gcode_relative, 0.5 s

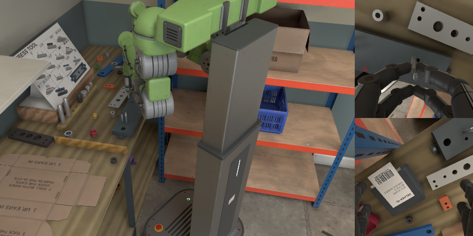R 579 -198 190, 0 0 -100, 0 100 0, 126, tips 18 -74 147, 18 74 147, -18 74 147, -18 -74 147. L 480 -42 115, 0 1 -100, 71 -70 -1, 3, tips 18 9 147, 18 -10 147, -18 -5 145, -18 5 145. Base. Camera -544 849 985, 50 -61 -62, -76 -65 3

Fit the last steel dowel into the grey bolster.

T2 G91 G1 X-6.5 Y-9.1 Z-22.5 A-0.3 B-0.2 C1.9 S0.0
